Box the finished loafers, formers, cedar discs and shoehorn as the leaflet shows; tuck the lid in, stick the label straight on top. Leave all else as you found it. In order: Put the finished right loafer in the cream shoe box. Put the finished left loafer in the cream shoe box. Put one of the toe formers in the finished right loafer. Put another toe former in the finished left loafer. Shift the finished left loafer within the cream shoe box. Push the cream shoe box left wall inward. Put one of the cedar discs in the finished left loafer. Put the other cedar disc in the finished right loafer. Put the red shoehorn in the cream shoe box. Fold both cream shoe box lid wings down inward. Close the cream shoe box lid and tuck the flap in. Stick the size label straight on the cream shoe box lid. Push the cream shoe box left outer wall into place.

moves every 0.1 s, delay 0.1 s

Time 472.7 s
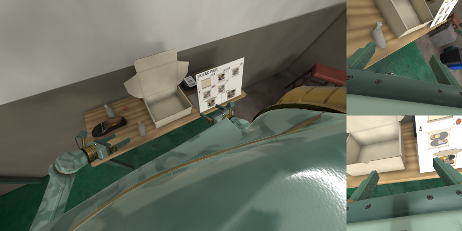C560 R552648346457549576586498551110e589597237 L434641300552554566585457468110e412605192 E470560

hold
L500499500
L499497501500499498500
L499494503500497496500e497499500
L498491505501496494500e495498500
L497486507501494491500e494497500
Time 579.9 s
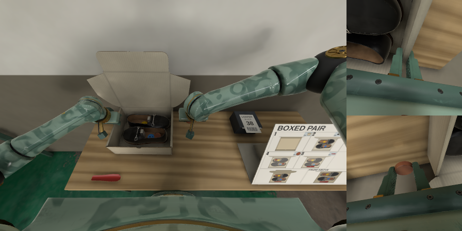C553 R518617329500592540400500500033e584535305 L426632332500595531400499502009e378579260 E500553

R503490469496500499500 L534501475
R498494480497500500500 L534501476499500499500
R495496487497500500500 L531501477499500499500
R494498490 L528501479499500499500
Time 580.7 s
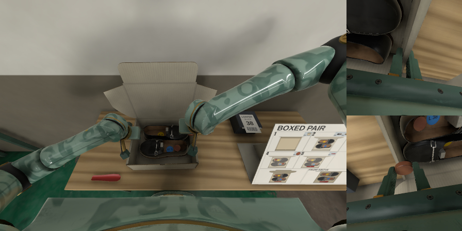C553 R517612311500595532400500500033e581529306 L451632313499595532400499499009e388589262 E500553

R489501497 L510502492
R489501498499500500500 L503499497
R489501499 L500487495
R489501498 L497476492
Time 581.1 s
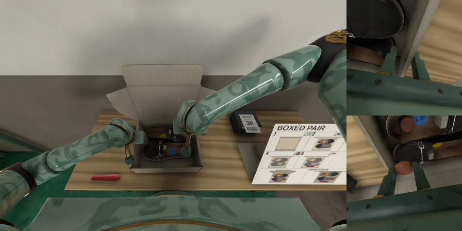C553 R512612310501595530400501500033e576530308 L455632309500595531400500500030e391592262 E500553

R487501498499500500500 L483474491
R484501499 L467477493500501501512
R478502499499501499500 L457485496498507503500
R474503499499501498500 L454493499496515505500
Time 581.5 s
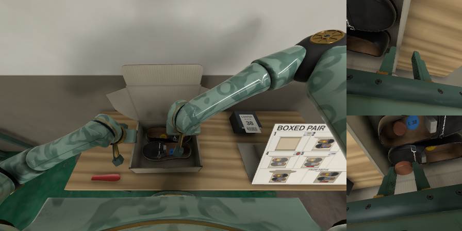C553 R506613310501596529400501500033e569530309 L448622306500595531400500501043e382584261 E500553

R473503500499501498500 L462498502495524507500
R473503500499501498500 L472501503494530509500
R473503500499500499500 L477502504494533509500e491487494
R472503501499500499500 L479502504493533508500e494492496
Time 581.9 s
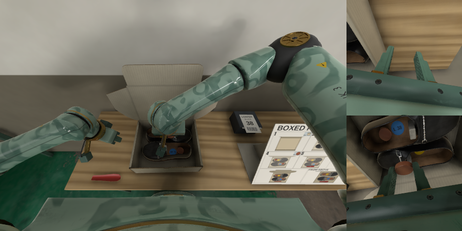C553 R494615310505596527400505502033e555531310 L432620306500597524407492535042e371571254 E500553

R472503501499501498500 L480503503493533507500
R473503500499501498500 L479503504494534506500
R476502500499501499500 L479503504494534505500
R480502500499501499500 L479502504493533504500
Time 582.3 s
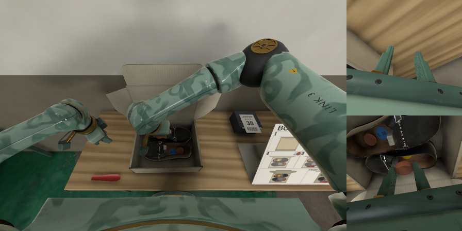C553 R481616310508596525400508503033e542534308 L422622308500599513438490578042e368567252 E500553

R488501500 L480502503493533503500
L481502503494531502500
L486501502496524502500
L491500501498516501500
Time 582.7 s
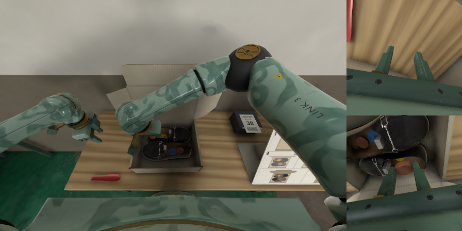C553 R476617310509597524400509504033e536535306 L413623310501600502483498599042e367565252 E500553

L495500501499508500500
hold
hold
L501500499500500501500
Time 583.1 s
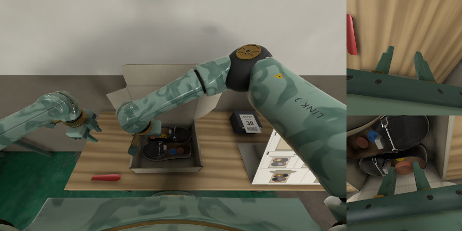C553 R476617310509597524400509504033e537535307 L410623310501600500498500600042e367564252 E500553

hold
hold
R499508508
R498517517500499500500
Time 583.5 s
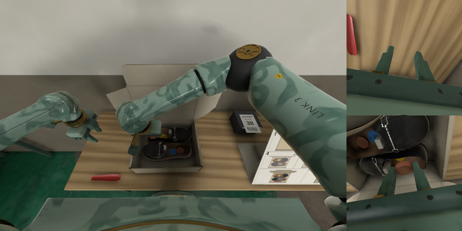C553 R476617310509597524400509504033e537535306 L411623310500600500498500600042e367564252 E500553

R497522521
R497525521 L500499500
R499527516
R500527510
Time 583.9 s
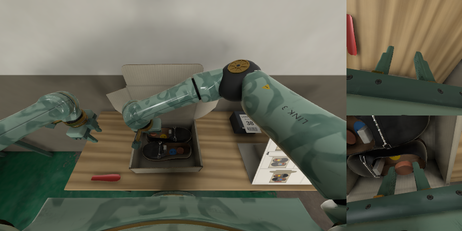C553 R475626319510597523400509503033e535544306 L411623310500600500498500600042e367564252 E500553

R501528506
R502527504
R501522503
R500515502
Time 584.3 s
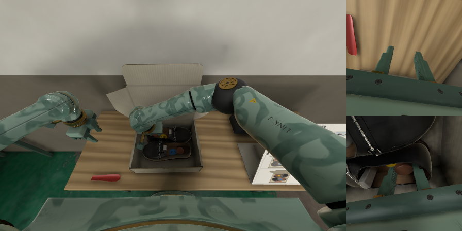C553 R475639323510597524400509503033e534553304 L411623310500600500498500600042e367564252 E500553

R498511501
R497508500500499500510e498511496
R497504499500499500508
hold
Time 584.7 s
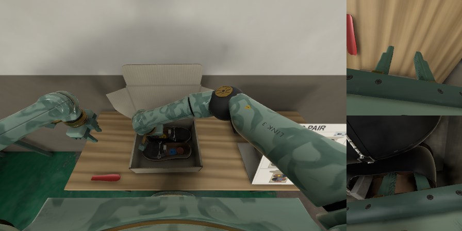C553 R475644324509597524400508502041e534558303 L410623310500600500498500600042e367564252 E500553

hold
hold
R499494499
R498490498
R496492498
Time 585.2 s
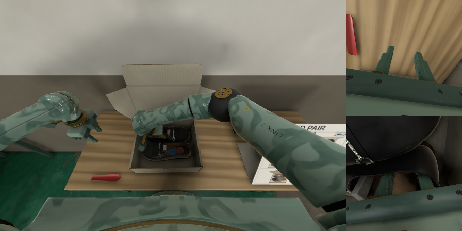C553 R474644324509597524400509502041e534558303 L411623310500600500498500600042e367565252 E500553

R494497499
R495499499
hold
hold
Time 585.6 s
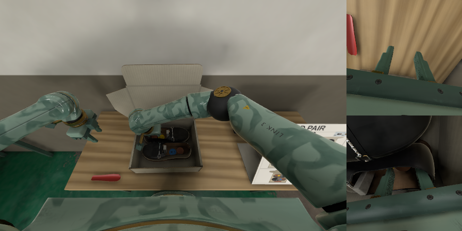C553 R472642323509597524400509502041e532557302 L411623310500600500498500600042e367565252 E500553

hold
R501490498
R502478495501501500500
R502465490
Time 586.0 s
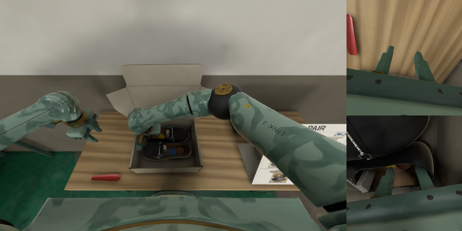C553 R472638323509597524400508502041e533556303 L411623310500600500498500600042e367565252 E500553

R503456485500500500489
R511455481499497499500
R522460480499492498500
R535470490498486498500
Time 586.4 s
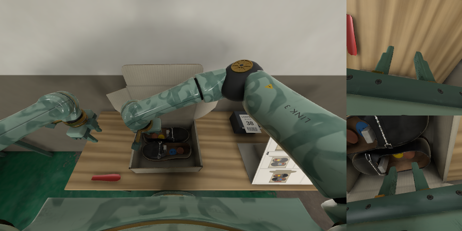C553 R476620315508597525400508499030e538543307 L411623310500600500498500600042e367565252 E500553

R545476501497480498500
R550479505497477497500
R550479505498477497500
R549477505499476496500
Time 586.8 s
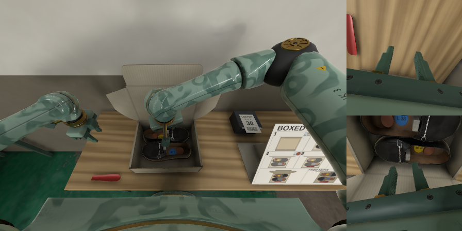C553 R495609315503597524406511468030e558534310 L410623310500600500498500600042e367564252 E500553

R549476504499475495500
R548475504499475495500
R549474504499474494500
R548473503500473494500
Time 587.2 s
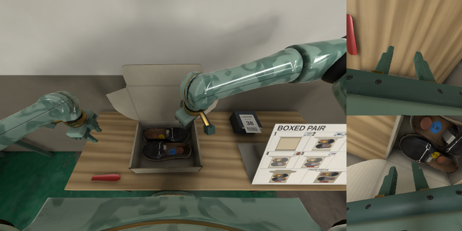C553 R517598317500597524425516435030e584528305 L411623310500600500498500600042e367564252 E500553

R548472502500472494500
R548473503500472494500
R548474503501472494500
R548474503501472495500
